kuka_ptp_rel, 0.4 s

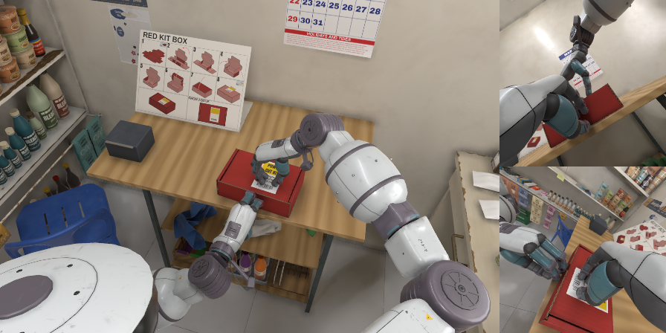R joints 117 44 -76 90 107 -69 -40, 789 -117 908, 0 1 -100, 14 99 1, 15, tips 20 41 152, 30 77 155, 6 77 154. L joints 56 14 -52 121 -48 -61 57, 715 -94 851, 84 -7 -54, -53 6 -84, 16, tips 21 -40 153, 30 -76 155, 6 -76 155. Torso joints 303. Base. Camera 75 -253 1720, 67 18 -72, 28 -96 2

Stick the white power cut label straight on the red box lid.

R: PTP_REL {A1 -0.43, A2 1.12, A3 0.22, A4 2.61, A5 -0.58, A6 0.50, A7 1.49}
R: GRIP(22.4)
R: SET_thumb({thumb_x 1.5, thumb_y -2.0, thumb_z 0.7})
R: SET_middle({middle_x 0.0, middle_y 1.0, middle_z 0.8})
L: PTP_REL {A1 0.01, A2 0.01, A3 0.02, A4 -0.05, A5 0.02, A6 0.03, A7 0.03}
L: GRIP(15.5)
